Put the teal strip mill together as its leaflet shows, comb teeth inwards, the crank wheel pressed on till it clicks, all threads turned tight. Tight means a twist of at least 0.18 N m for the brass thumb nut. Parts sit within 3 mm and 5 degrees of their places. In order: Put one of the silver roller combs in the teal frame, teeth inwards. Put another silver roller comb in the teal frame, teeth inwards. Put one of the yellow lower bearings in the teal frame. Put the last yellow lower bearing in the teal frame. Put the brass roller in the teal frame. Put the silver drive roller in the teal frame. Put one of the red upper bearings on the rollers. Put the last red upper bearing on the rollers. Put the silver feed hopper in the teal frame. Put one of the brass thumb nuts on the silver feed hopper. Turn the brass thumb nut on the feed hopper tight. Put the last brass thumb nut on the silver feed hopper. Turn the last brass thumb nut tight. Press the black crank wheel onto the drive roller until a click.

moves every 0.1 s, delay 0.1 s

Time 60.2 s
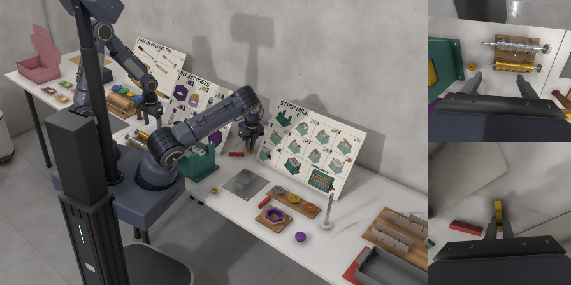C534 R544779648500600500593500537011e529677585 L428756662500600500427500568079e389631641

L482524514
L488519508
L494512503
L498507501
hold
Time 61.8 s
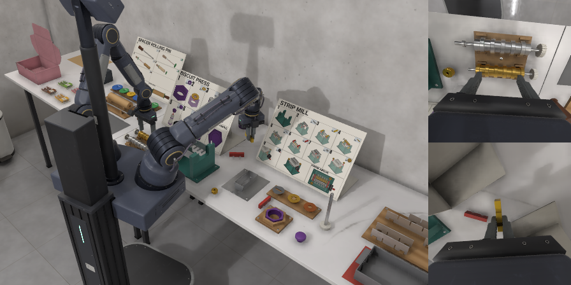C534 R543761648500600500594500535011e526665580 L420767668500600500427500568079e391638650

R473470479499515500500
R466473475499518501500
R462476473500521501500
R460478470500522500500
R460480470500522500500
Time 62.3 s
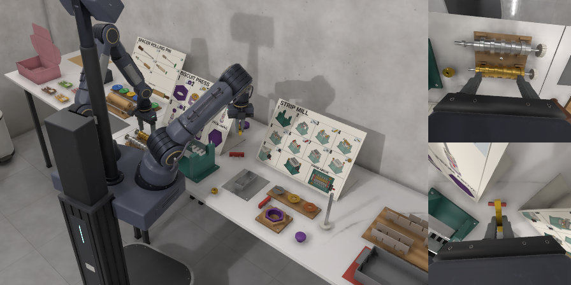C534 R528745637500600500600500505011e517647569 L420767668500600500427500568079e391638650

R459484470500523501500
R458488469500523501500
R458492469500523501500
R457495468499524501500
R459499469499523500500
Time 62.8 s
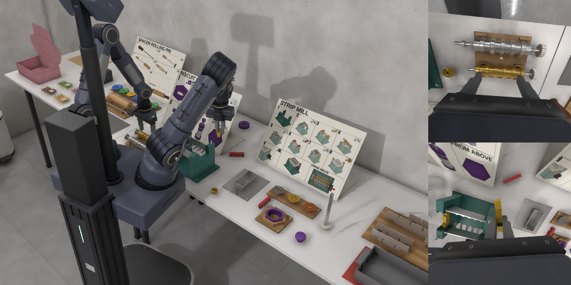C534 R505737620500600501593500463011e503632556 L420767668500600500427500568079e391638650

R463502473500520500500
R470508478500516501500
R479514484500512501500
R489517492500506500500
R494517496500502500500e510506512
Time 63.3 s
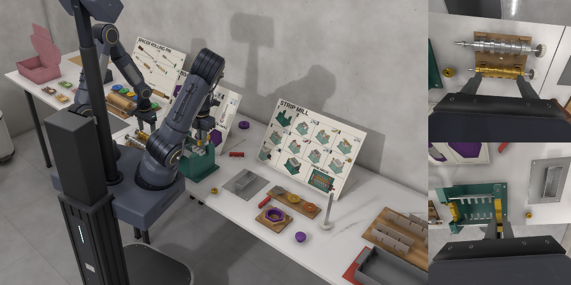C534 R488740607500600500575500434011e495627551 L420767668500600500427500568079e391638650

R498512498
R499506499
hold
R500500499
R500500499
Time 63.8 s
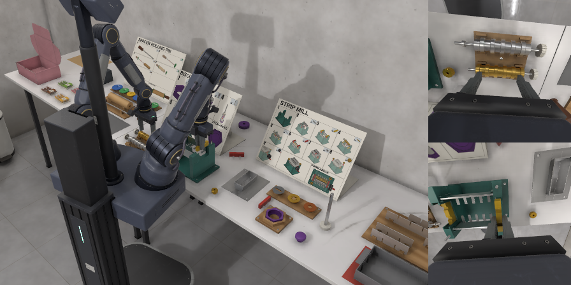C534 R486746606500600500574500432011e498629555 L420767668500600500427500568079e391638650

hold
hold
R499501500
R499502500
R499503499
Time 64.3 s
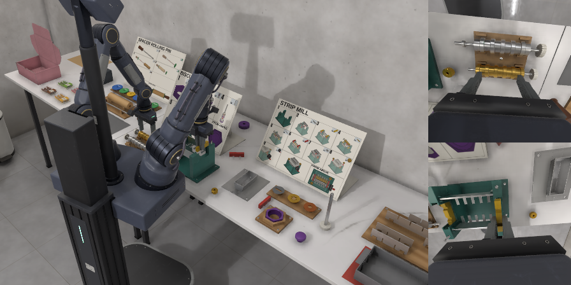C534 R486746606500600500574500432011e499629556 L420767668500600500427500568079e391638650

R499504499
R500505499
R500505499
R499505499
R499505500
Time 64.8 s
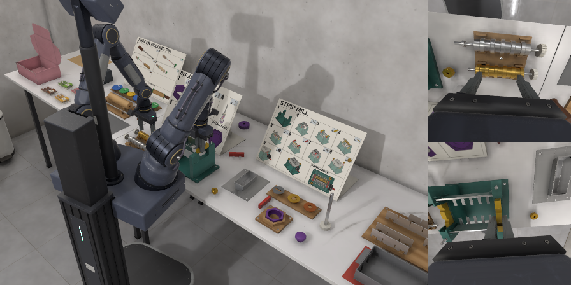C534 R486749606500600500574500432011e500630558 L420767668500600500427500568079e391638650

R499505500
R499505499
R499505499
R500505499
R500505499
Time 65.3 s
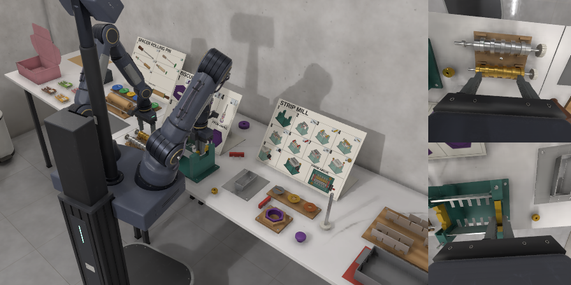C534 R486752606500600500573500432011e501631561 L420767668500600500427500568079e391638650

R499505499
R499505500
R500505500
R500505499
R499505499
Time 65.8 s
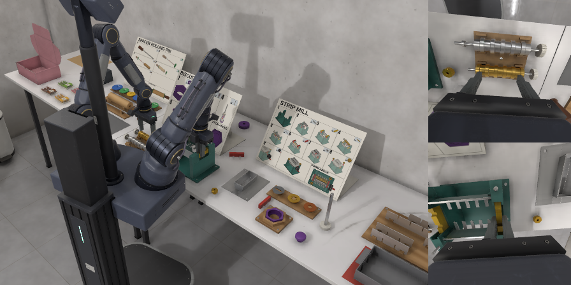C534 R486756607500600500574500432011e502633564 L420767668500600500427500568079e391638650

R499505499
R499504499
R499503499
hold
hold
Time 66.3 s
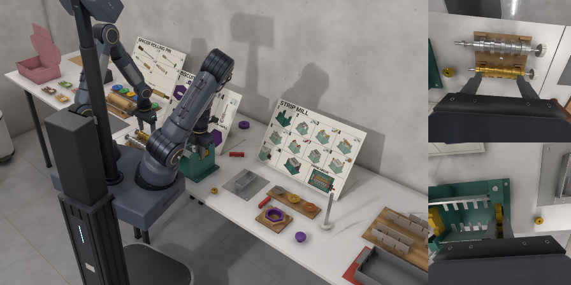C534 R486758606500600500574500432011e503634567 L420767668500600500427500568079e391638650

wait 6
R500499500500501500510
hold
hold
R499500499
hold
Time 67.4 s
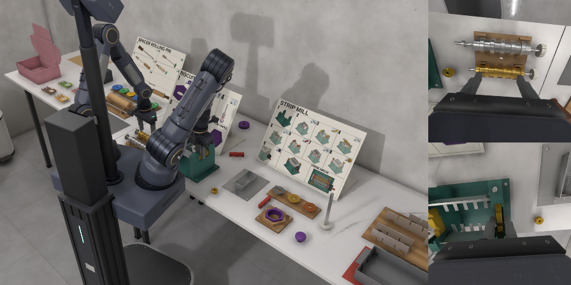C534 R486758607500600500573500432021e503634567 L420767668500600500427500568079e391638650

hold
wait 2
R499496499
R499491499
R500484499
R501477499
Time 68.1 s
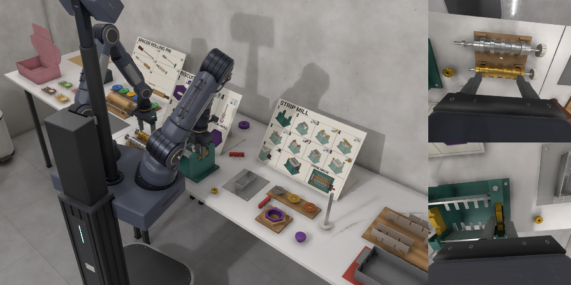C534 R486756606500600500573500432021e503633565 L420767668500600500427500568079e391638650

R504473496
R509473492500500500505
R518483485
R528495478500500500508
R536506473
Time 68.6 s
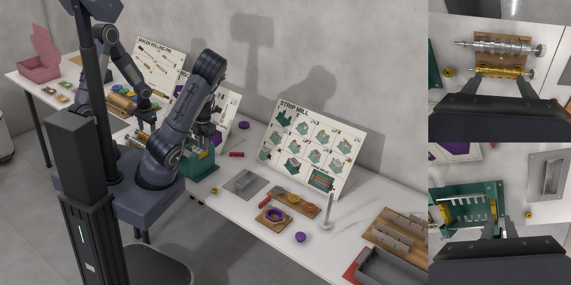C534 R491744603500600500573500432027e496628550 L420767668500600500427500568079e391638650

R540513469
R542515467
R542515467
R542515467
R541515468
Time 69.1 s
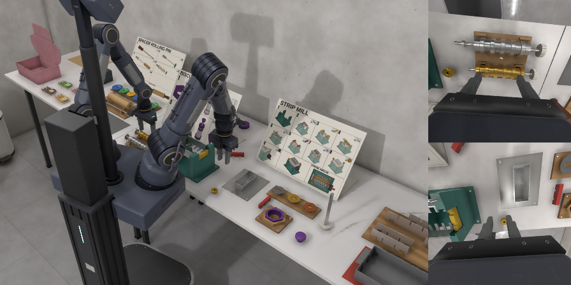C534 R513751586500600500573501432029e497628543 L420767668500600500427500568079e391638650

R542516467
R543516466
R543515466e521515491
R542515468e522517489
R537517471
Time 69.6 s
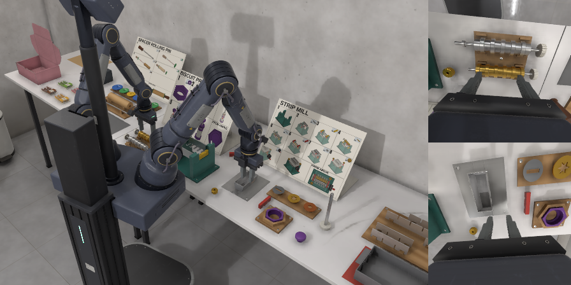C534 R536760568500600500573501432029e506634539 L421767668500600500427500568079e391638650

R530517476
R521516483
R512515490
R506511495
R501505499
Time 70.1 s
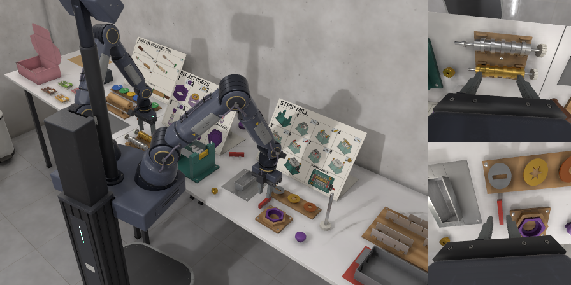C534 R551769556500600500573501432029e516644535 L421767668500600500427500568079e392638650

hold
R498500500
hold
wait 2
L498502500
L497504500
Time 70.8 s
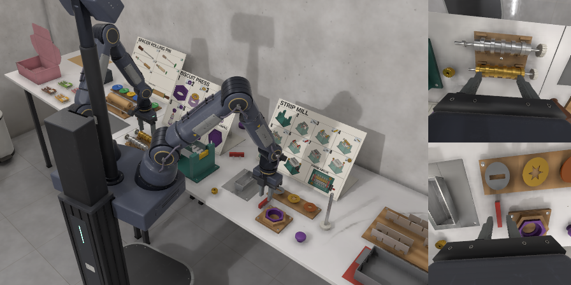C534 R552771556500600500573500432029e518645536 L421767668500600500427500568079e392638650

L497505500
L498505500
L499505500
L499506500
L499505499
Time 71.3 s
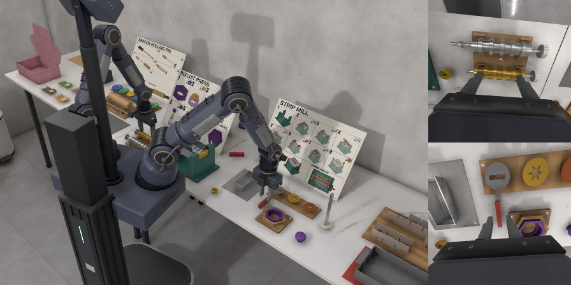C534 R552771556500600500573500432029e518645536 L420770668500600500427500568079e393640652

L499503499
L499502499
L499500500
hold
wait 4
L499500499500500500460
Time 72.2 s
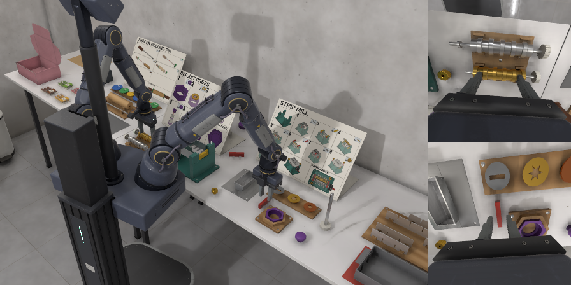C534 R552771556500600500573500432029e518645536 L420771668500600500427500568078e394640652

L499500499500500500460
L499500499500500500460
hold
L499500500500500500460
L499500499500500500490
L499500499500500500490
L499500500500500500490
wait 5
L499496499
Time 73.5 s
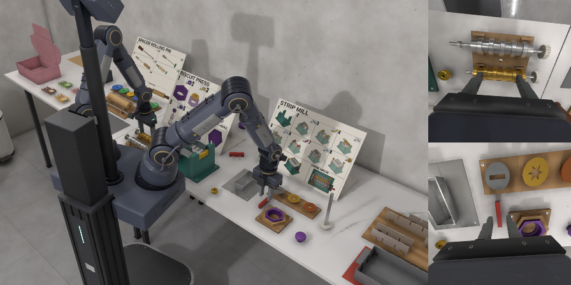C534 R552771556500600500573500432029e518645536 L420771668500600500427500568075e394641652

L499492499
L499485500
L499477500
L502468497
L506462494
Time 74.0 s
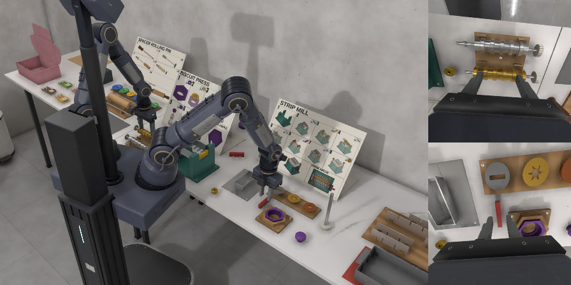C534 R552771556500600500573500432029e518645536 L420764668500600500427500568075e390637649

L513461489
L520462484
L527464479
L531466475
L534467474
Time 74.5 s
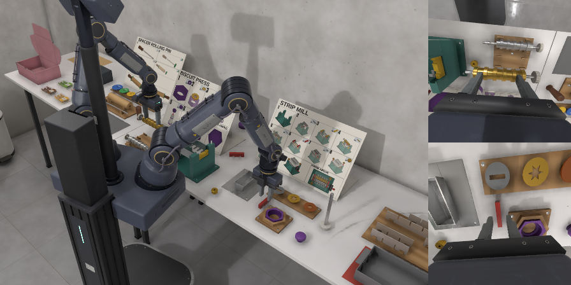C534 R552771556500600500573500432029e518645536 L431743660500600500427500568075e383628637

L534469473
L534473473
L535479473
L537489471
L538498469
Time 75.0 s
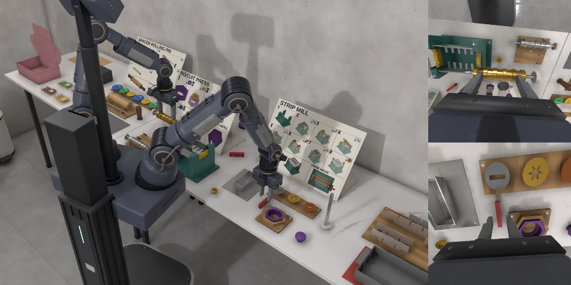C534 R552771556500600500573500432029e518645536 L451730644500600500427500568075e388625629

L538505470
L539509469
L536512471
L532513474
L523515482
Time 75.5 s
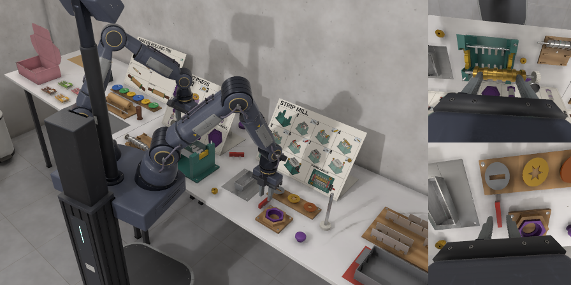C534 R552771556500600500573500432029e517645536 L472735628499600500427499568075e406630624

L513516489
L505515495
L501513498
L499509500
L498505500
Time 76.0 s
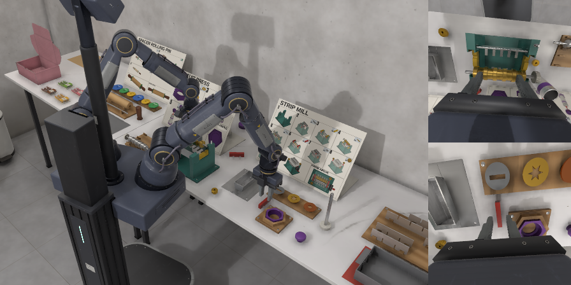C534 R552771556500600500573500432029e517644536 L478743623500600500427500568075e416635622

hold
hold
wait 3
L499500500
L499502500
L499503500
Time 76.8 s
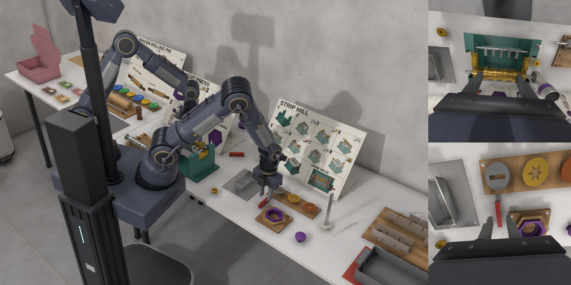C534 R552771556500600500573500432029e517644536 L478745624500600500427500568075e417636622

L498503500
L498504499
L499504499
L499504500
L499503500
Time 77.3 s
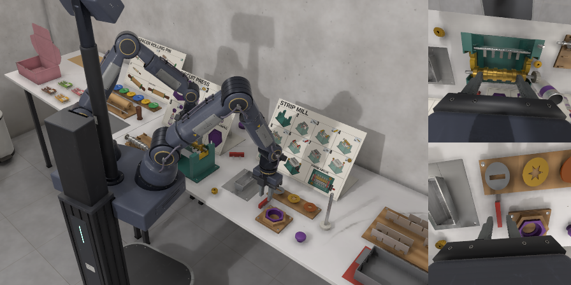C534 R552771556500600500573500432029e517645536 L478748623500600500427500568075e419637622

L498504500
L499504500
L499504500
L499502500
hold
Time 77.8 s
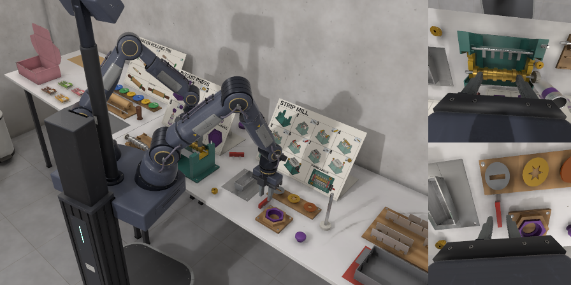C534 R552771556500600500573500432029e517644536 L478751624500600500427500568075e420638623

hold
L498499499500500500510
L499499499500500500504
hold
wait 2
L498500500
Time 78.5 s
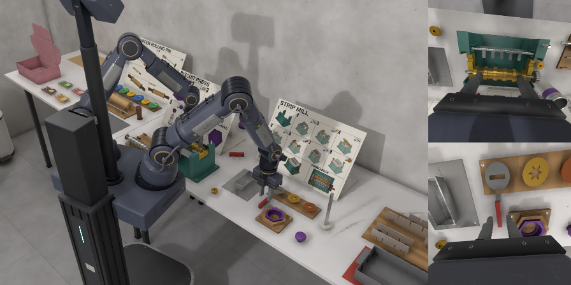C534 R552771556500600500573500432029e517644536 L478751624500600500427500568079e421638623

hold
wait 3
L499496499
L499492500
L498486500
L495481501500500500508
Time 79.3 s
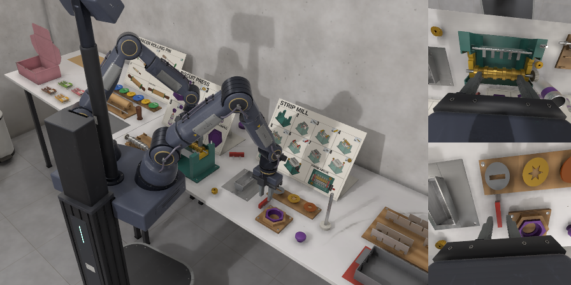C534 R552771556500600500573500432029e517645536 L478749624500600500427500568079e420638623

L488478504
L479477509500500500519
L468481514
L460486518500500500514
L455489521
